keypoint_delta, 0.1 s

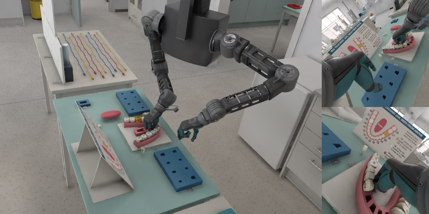R 36 1048 1321, -7 100 -6, -77 -9 -63, 0, tips 11 40 124, 18 47 124, 7 45 63, -10 43 56. L 208 908 1115, -1 100 0, 100 0 -8, 29, tips 15 -16 125, 15 -76 126, 7 -44 75, -10 -40 66. Base. Camera 1082, 5 55 83, 100 -9 0

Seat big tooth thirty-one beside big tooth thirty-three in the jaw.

R498500501499501502499501502t505515495i502489495m500500500r500500501 L499500500504500500495500501t500500500i500500500m500500500r500501499 B500500500
